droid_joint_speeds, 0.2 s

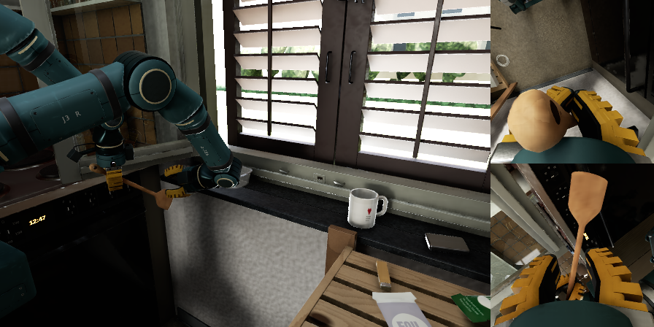R joints 12 61 -12 78 55 82 149, 593 -145 98, -11 95 -31, -37 -33 -87, 33. L joints -67 61 -48 107 24 40 -19, 475 -51 125, 6 15 -99, 52 84 16, 0. Torso joints 105. Camera -41 -759 454, 82 47 -33, 49 -87 -2

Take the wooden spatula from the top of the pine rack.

[0.15, 0.00, 0.11, 0.38, 0.36, -0.06, 0.10, 0.64, -0.05, -0.04, 0.00, 0.04, -0.04, 0.00, -0.03, 1.00, 0.000]
